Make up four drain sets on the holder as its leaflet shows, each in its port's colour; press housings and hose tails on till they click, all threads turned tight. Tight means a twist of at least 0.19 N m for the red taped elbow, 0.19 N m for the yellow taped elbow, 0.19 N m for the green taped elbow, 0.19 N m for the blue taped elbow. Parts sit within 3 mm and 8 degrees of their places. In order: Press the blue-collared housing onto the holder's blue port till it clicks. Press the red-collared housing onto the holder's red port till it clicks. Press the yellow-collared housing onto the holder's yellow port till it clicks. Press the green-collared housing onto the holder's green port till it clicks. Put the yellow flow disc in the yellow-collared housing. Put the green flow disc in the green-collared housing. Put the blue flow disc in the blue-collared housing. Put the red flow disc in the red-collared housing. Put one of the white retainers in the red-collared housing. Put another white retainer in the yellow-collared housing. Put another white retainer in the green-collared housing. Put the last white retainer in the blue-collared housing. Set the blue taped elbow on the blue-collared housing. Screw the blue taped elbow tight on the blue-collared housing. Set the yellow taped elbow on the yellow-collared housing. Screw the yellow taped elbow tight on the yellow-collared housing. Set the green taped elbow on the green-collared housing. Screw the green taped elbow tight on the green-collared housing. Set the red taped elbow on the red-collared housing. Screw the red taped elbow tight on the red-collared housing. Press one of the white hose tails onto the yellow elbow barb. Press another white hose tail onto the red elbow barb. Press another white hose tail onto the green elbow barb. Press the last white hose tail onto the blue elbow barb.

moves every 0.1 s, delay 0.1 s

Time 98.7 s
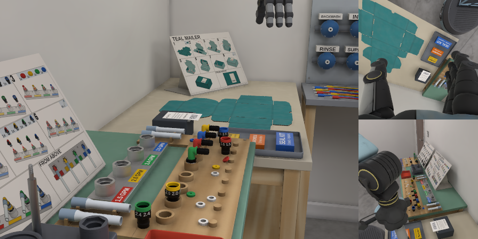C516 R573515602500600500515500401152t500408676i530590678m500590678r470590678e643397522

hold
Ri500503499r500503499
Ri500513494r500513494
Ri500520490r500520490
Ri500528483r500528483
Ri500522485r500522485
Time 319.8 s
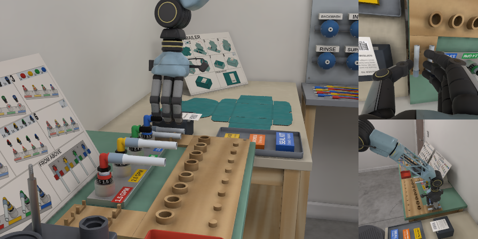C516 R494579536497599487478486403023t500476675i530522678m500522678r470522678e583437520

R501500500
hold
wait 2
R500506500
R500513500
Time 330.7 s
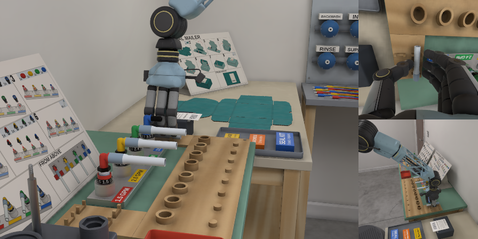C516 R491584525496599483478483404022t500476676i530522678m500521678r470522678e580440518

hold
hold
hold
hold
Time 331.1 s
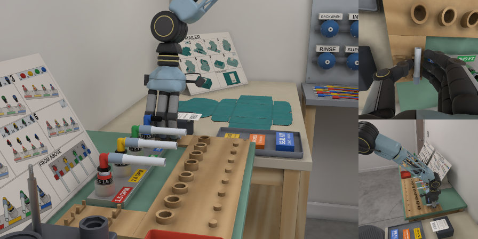C516 R491586525496598483478483404022t500476676i530522678m500521678r470522678e579442519

Rt500502500i500498500m500499500r500499500
Rt500505500i500495500m500496500r500496500
Rt500505500
Rt500505500i500495500m500496500r500496500
Rt500501500i500495500m500496500r500495500
Ri500495500m500496500
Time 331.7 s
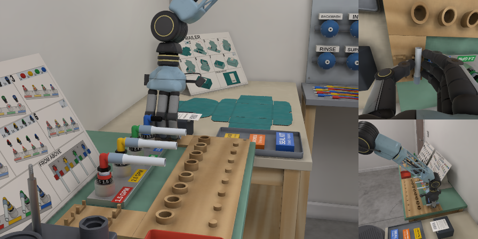C516 R491586525496598483478483404014t500480676i530517678m500518678r470518678e579442519

Ri500500499m500496500r500499500
Ri500501499m500495500r500501500
Rt500513495i500493498m500496498r500494498
Rt500525488i500486495m500490495r500487495
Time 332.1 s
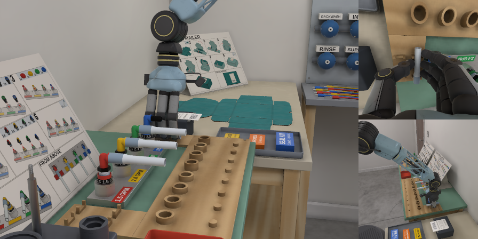C516 R491586525496598483478483404012t500479676i530516678m500515678r470516678e579442519

R500499500t500533482i500482493m500484492r500482493
R500492500t500531483
R500482500t500530484i500482493
R501470499
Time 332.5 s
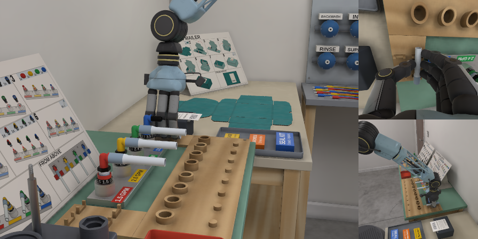C516 R491586525496598483478483404008t500483675i530514678m500514677r470515678e580441519

R506464498
R522467491
R538478483
R543489473
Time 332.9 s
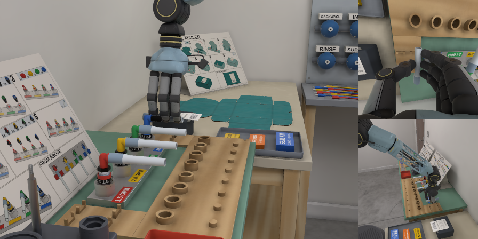C516 R494573524496598483478483404008t500483675i530514678m500514677r470515678e585431517

R537496466
R521500463
R507500466500499499500
R498500475
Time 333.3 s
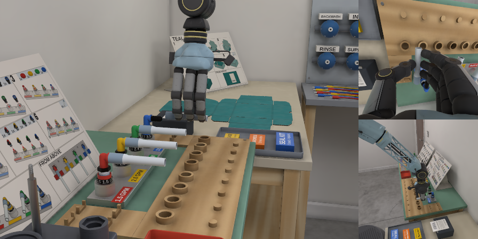C516 R509570511495598483478483404008t500483675i530514678m500514677r470515678e592419512

R497500484
hold
hold
hold
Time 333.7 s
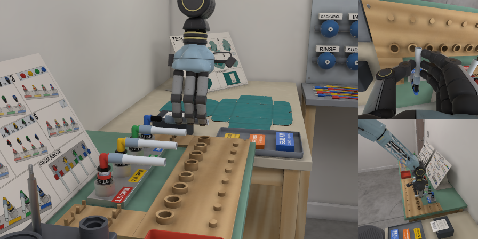C516 R508570504496599484479483404008t500483675i530514678m500514677r470515678e591418508

hold
Rt500529485i500481492
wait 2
R496499500
R493499501500500499500
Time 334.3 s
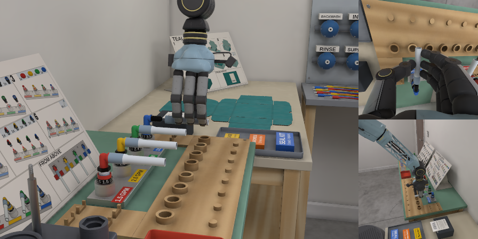C516 R508570504496599483479483404008t500483675i530514678m500514677r470515678e591418508

R491500502
R491500502
R491499503
R491499502500500500500
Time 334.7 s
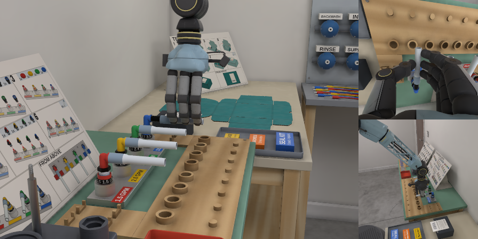C516 R505570505497599483479483404008t500483675i530514678m500514677r470515678e589420508

R491500502
R490500502
R489500502
R488500502
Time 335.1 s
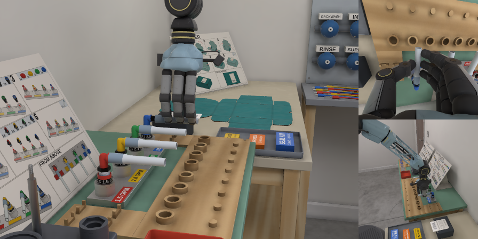C516 R501570505498599483479483404008t500482675i530514678m500514677r470514678e587422508

R488499503
R487499503
hold
Rt500530484i500483492
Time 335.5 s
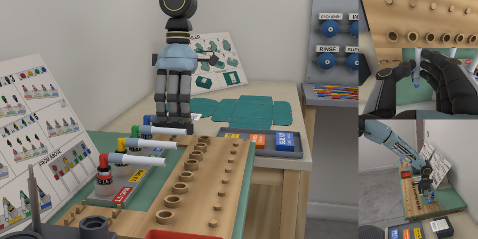C516 R499570506498599483479483404008t500483675i530514678m500514677r470514678e585424508

R496500500
R499500500
R501500499
R502500499
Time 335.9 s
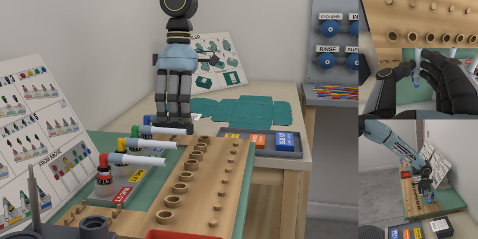C516 R499570506498599483479483404008t500483675i530514678m500514677r470514678e586423508

R502500499
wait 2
Rt500516493i500491497m500492497r500492497
Rt500499500i500499500m500499500r500499500
Ri500501500m500501500r500501500
hold
Rt500500499i500501500m500501500r500501500
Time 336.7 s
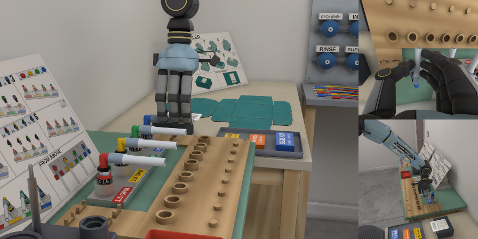C516 R499570506497599483479483404012t500480675i530515678m500515678r470516678e586423508

Ri500501500m500501500r500501500
Rt500496500i500505500m500506500r500506500
Rt500490500i500511499m500510500r500510500
Rt500485500i500513500m500512500r500512500
Rt500488500i500511500m500511500r500511500
Rt500494500
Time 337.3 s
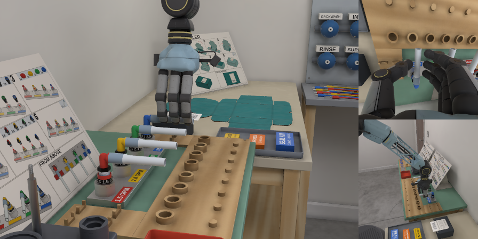C516 R500570506497599483479483404029t500472675i530525678m500524678r470525678e586423508

hold
R500495500r500501500
R500488500i500501500
R501479500
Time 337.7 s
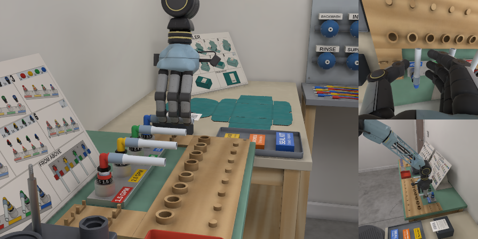C516 R500570506497599483479483404042t500466675i530531678m500531678r470531678e586422508

R501471499
R506464498
R515459496
R525458495
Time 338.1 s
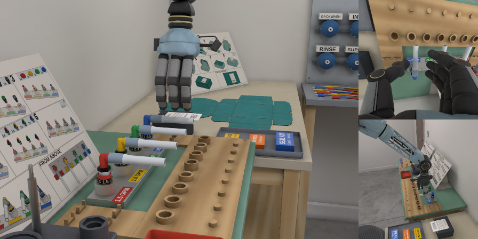C516 R500559505497599483479483404042t500466675i530531678m500531678r470531678e591416506

R530461493
R529467493
R525475494
R518482496
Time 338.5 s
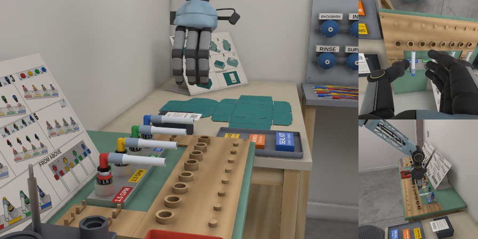C516 R511543503496599484479483404042t500466675i530531678m500531678r470531678e604403501

R511489498
R505494498
R502498499
hold
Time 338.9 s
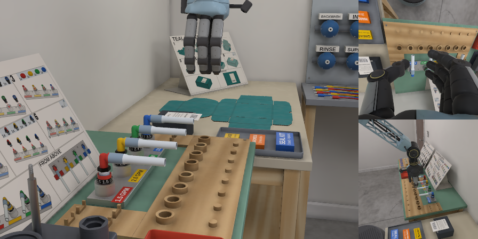C516 R517537502497599483479483404042t500466675i530531678m500531678r470531678e610398499

hold
hold
hold
hold
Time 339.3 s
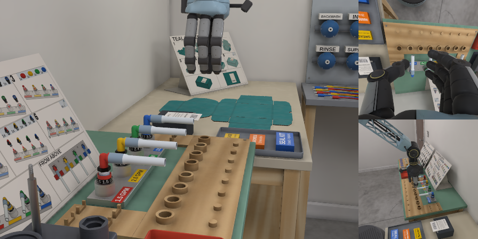C516 R517537502497599483479483404042t500466675i530531678m500531678r470531678e610398499

hold
hold
hold
hold
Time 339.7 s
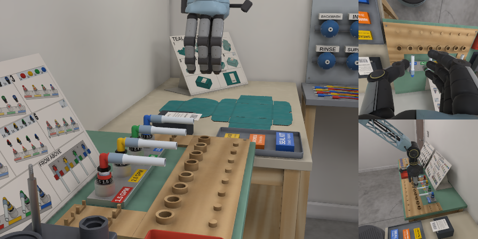C516 R517537502497599483479483404042t500466675i530531678m500531678r470531678e609398499

done
